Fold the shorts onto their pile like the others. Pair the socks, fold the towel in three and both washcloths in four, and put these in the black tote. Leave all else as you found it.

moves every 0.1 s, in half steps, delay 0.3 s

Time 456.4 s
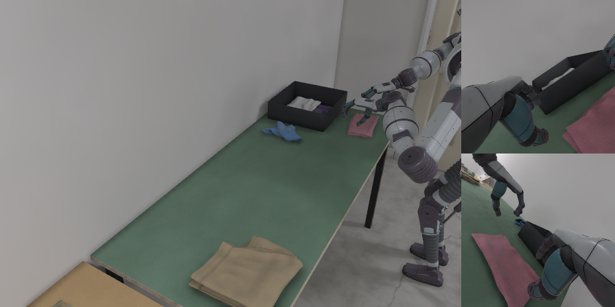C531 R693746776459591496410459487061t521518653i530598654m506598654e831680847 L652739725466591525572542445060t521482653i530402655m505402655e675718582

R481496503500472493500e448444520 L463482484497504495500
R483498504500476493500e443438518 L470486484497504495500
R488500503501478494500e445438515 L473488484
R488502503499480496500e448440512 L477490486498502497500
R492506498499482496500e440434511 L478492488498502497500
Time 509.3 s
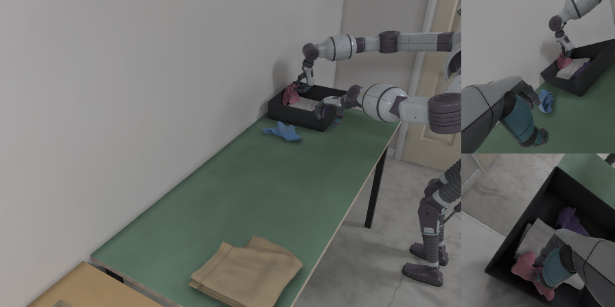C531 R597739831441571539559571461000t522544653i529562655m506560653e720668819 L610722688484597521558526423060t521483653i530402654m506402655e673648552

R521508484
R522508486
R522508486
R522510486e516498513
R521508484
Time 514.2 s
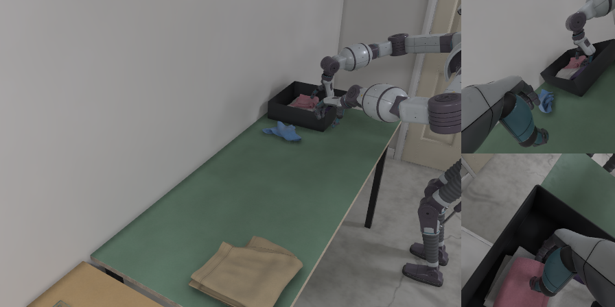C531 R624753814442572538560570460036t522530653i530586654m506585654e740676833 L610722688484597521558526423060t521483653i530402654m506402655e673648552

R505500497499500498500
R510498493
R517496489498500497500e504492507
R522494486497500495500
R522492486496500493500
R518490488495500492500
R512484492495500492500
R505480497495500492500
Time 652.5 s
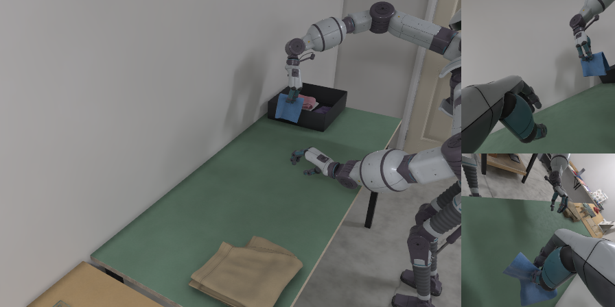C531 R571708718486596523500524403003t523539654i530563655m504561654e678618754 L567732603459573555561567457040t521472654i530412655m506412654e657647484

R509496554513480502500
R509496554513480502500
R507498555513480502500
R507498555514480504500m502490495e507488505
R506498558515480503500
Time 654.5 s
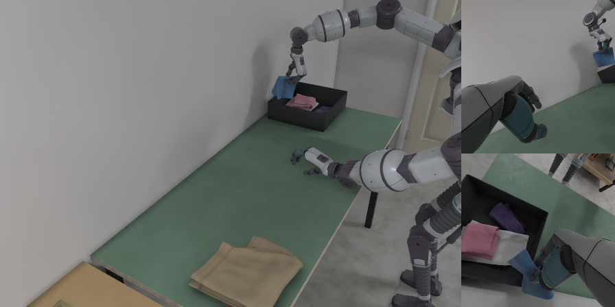C531 R576705779452579539552561441002t526539654i530563655m508560653e691617767 L567732603459573555561567457040t521472654i530412655m506412654e657647484

R499516557513482502500
R494522540510486501500t500540483
R490530524508490502500
R485540515
R487554509503498501500
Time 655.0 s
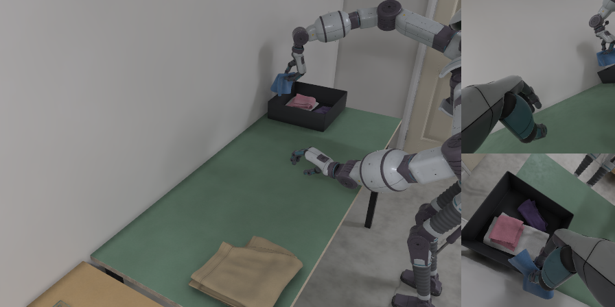C531 R577709797444574538559568456002t527539654i530563655m508559653e694619770 L567732603459573555561567457040t521472654i530412655m506412654e657647484

R488566507
R489564506
R493554504
R498540501
R501520502
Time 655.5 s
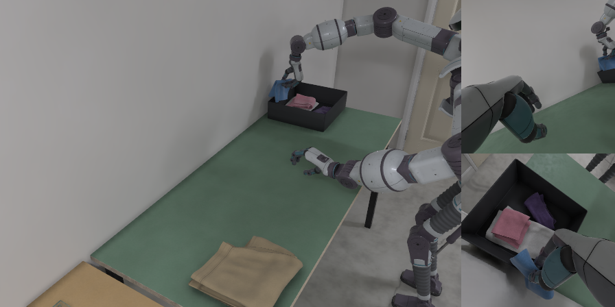C531 R573721800442572538560569460002t527539654i530563655m508559653e690628769 L567732603459573555561567457040t521472654i530412655m506412654e657647484

hold
R500502500
hold
hold
hold
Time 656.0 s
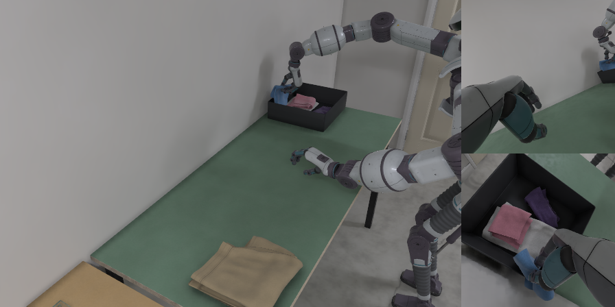C531 R573728800442572538560569460002t527539654i530563655m508559653e689633769 L567732603459573555561567457040t521472654i530412655m506412654e657647484

R500498500
hold
hold
hold
hold
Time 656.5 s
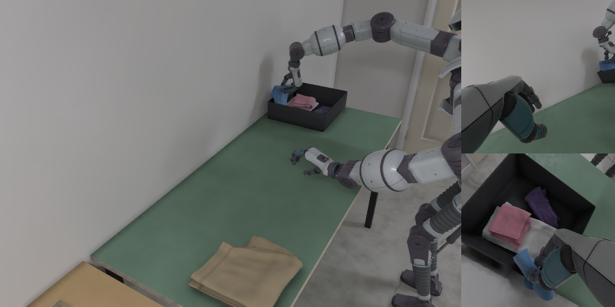C531 R573728800442572538560569460002t527539654i530563655m508559653e688634769 L567732603459573555561567457040t521472654i530412655m506412654e657647484

hold
R500502500504496498500
R500504500505494497500
R500508500507492496500
R503512501509490495500
R503520501512486493500e495516498
R504524500514484492500e495518498
R504528500513486491500
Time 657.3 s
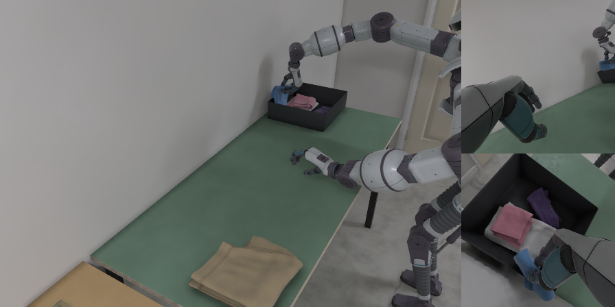C531 R573729800442572538562569464002t527539654i530563655m508559653e688634768 L567732603459573555561567457040t521472654i530412655m506412654e657647484

R504526498511488492500
R504526495509490495500
R504520495507492496500e502512504
R504510500
hold
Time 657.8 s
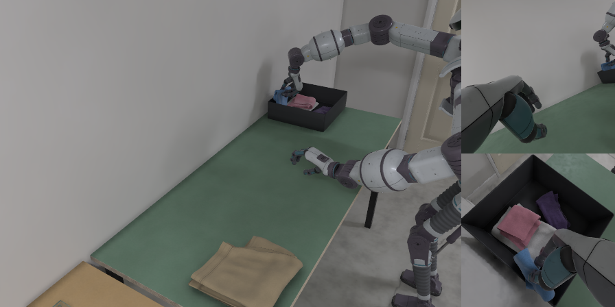C531 R574735800442572538571568479002t527539654i530563655m508559653e686637767 L567732603459573555561567457040t521472654i530412655m506412654e656647484

hold
hold
hold
hold
hold
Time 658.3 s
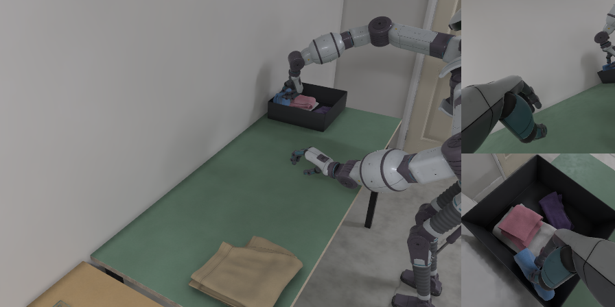C531 R575737800442572538572567483002t528539654i530563655m508559653e686638767 L567732603459573555561567457040t521472654i530412655m506412654e657647484

hold
hold
hold
R503504496
R506508494
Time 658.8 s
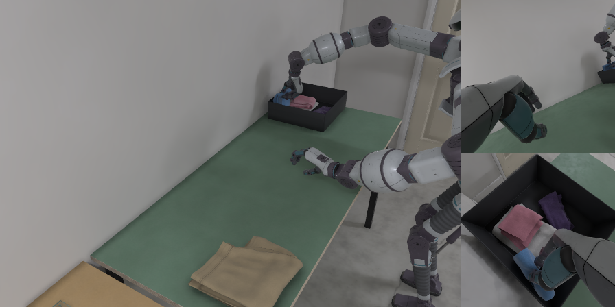C531 R575738800442572538572567483002t528539654i530563655m508559653e686639767 L567732603459573555561567457040t521472654i530412655m506412654e657647484

R513512491
R518514490
R522518486
R524518485e521504518
R527516483e527512524
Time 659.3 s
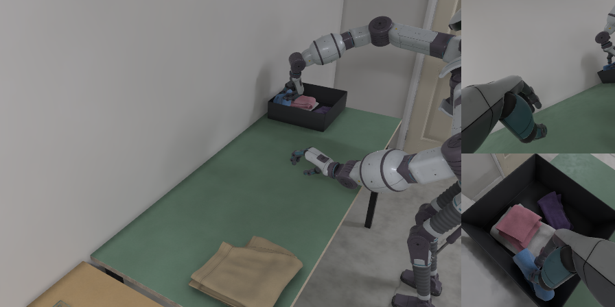C531 R576739799442572538572567483002t528539654i530563655m508559653e687638768 L567732603459573555561567457040t521472654i530412655m506412654e657647484

R527514483e528508523
R526512481
R528512480
R528512480
R528514480
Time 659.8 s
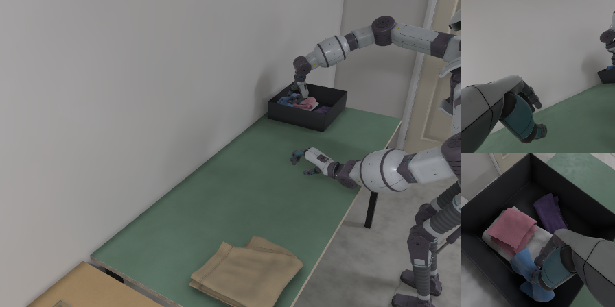C531 R583743795442572538572567483002t528539654i530563655m508559653e692639772 L567732603459573555561567457040t521472654i530412655m506412654e657647484

R527514483
R525514484
R524514485
R522514486
R517512489
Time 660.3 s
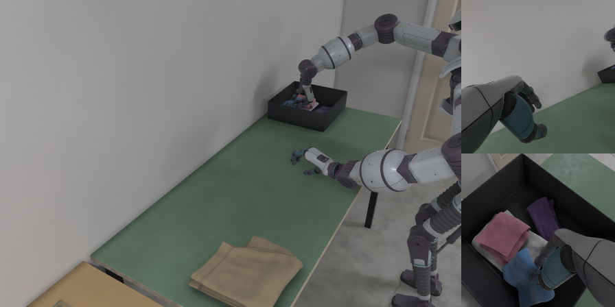C531 R590746790442572539572567484002t528539654i530563655m508559653e697638776 L567732603459573555561567457040t521472654i530412655m506412654e657647484

R511510492
R506506494
hold
hold
hold
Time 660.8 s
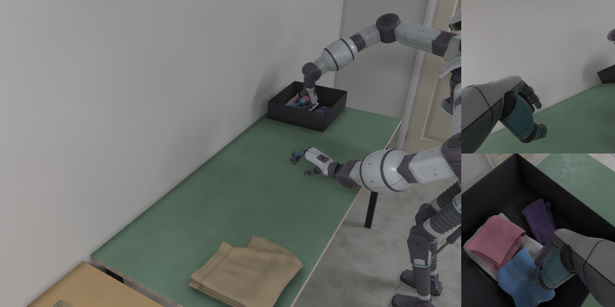C531 R594749787442572538572567484002t528539654i530563655m508559653e700637778 L567732603459573555561567457040t521472654i530412655m506412654e657647484

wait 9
R506504494
R512510489
R517514486
R518514488e511508508
R518516488e515518510
R517516489e516522512
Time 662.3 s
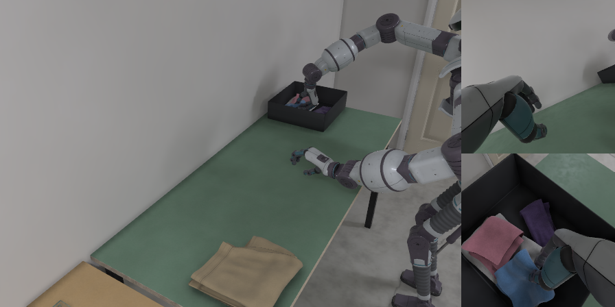C531 R595750786442572538572567483002t528539654i530563655m508559653e700637778 L567732603459573555561567457040t521472654i530412655m506412654e657647484

R516516487
R516516487
R510508493
hold
hold
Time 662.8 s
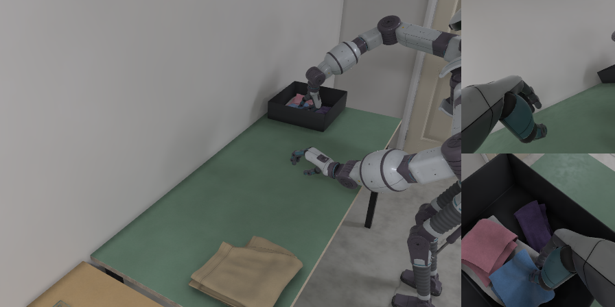C531 R600754783442572538572567483002t528539654i530563655m508559653e703641781 L567732603459573555561567457040t521472654i530412655m506412654e657647484

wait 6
Rt499540484
R500494500t498535487i499478490m498495496
R500488500t496516494i500497497m498508499
R500488500t494497499i500515501m498520502
Rt494490499i501519500m499524502
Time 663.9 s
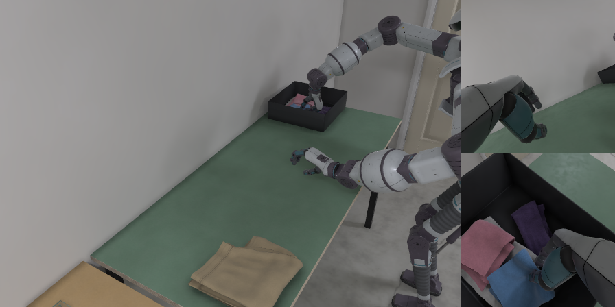C531 R601755782442572538572567483001t528540654i530563655m508559653e704641781 L567732603459573555561567457040t521472654i530412655m506412654e657647484

Rt494487500i500522499m500520501
Ri500513498
Rt499497500i500504499m500503500
Rt501501500i500498500
hold
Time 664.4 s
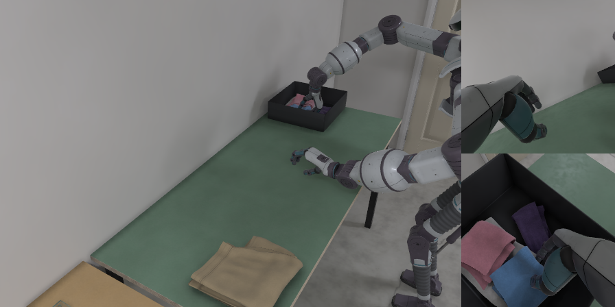C531 R601754782442572538572567484034t521531653i530586655m506584654e704640781 L567732603459573555561567457040t521472654i530412655m506412654e657647484

Ri500498500
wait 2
R504500495
R511498492
R518496488
R522492486
R525484484
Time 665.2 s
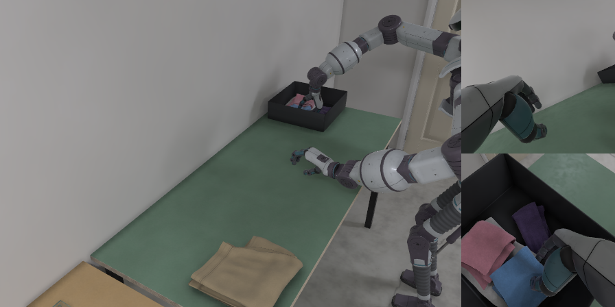C531 R601754781442572538572567484034t522531653i530585654m506585655e704640781 L567732603459573555561567457040t521472654i530412655m506412654e657647484

R524476482
R522470486
R515470490
R509464495
R505460497
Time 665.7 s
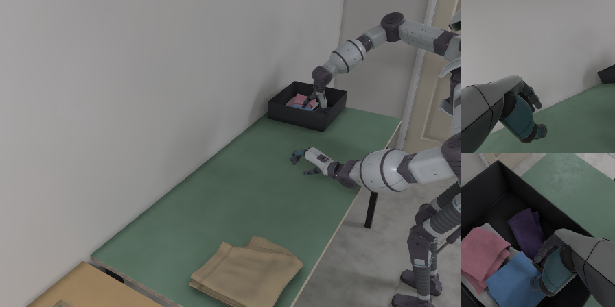C531 R606750778442571538572568484034t522531653i530585654m506585655e708637783 L567732603459573555561567457040t521472654i530412655m506412654e657647484

R504458500
R502460499e506472499
R498460501
R494460501
R493462504
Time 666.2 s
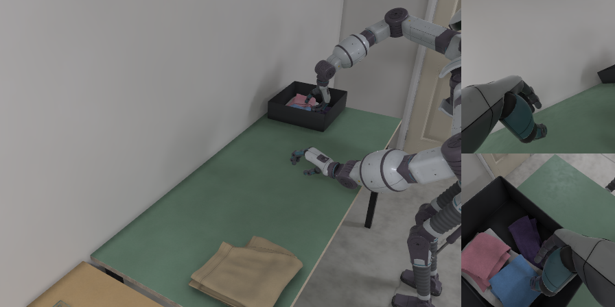C531 R609741776442572538572567484034t522531653i530585654m506585655e712632785 L567732603459573555561567457040t521472654i530412655m506412654e657647484

R491462505
R490466507
R490470507
R490476507
R493480504
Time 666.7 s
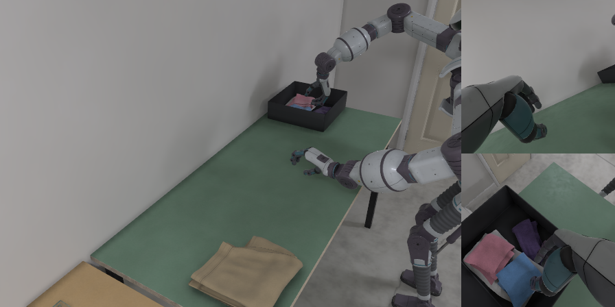C531 R608731777442572538572567484034t522531653i530585654m506585655e714626785 L567732603459573555561567457040t521472654i530412655m506412654e657647484

hold
R498496501
hold
hold
hold
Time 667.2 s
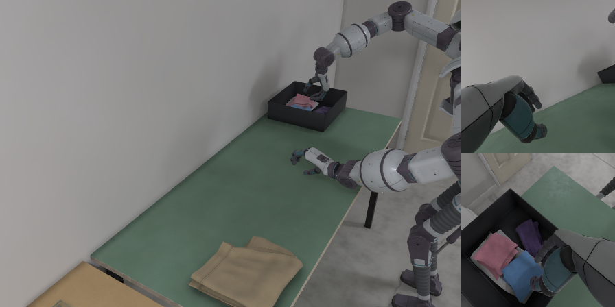C531 R606726778442572538572567484034t522531653i530585654m506585655e714624784 L567732603459573555561567457040t521472654i530412655m506412654e657647484

R501500506t500502500i500497500m500496500
R504500516t500504500i500496500m500495500
R506502528i500496500m500495500
R508502536t500504500i500496500m500495500
R508502544t500503500i500496500m500495500
R510502547t500503500i500496500m500495500e515500508
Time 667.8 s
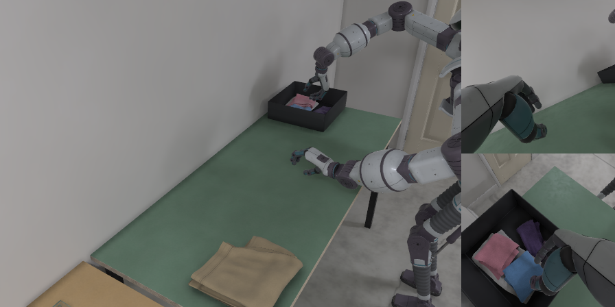C531 R607726780442572538572567484029t522533653i530582654m506582655e714624785 L567732603459573555561567457040t521472654i530412655m506412654e657647484

R510504547t500503500i500495500m500495500
R508502548t500503500i500495500m500495500
R508506548t499504500i500495500m500495500
R508506548t499504500i500495500m500494500
R508506548t500504500i500495500m500494500 L500500500
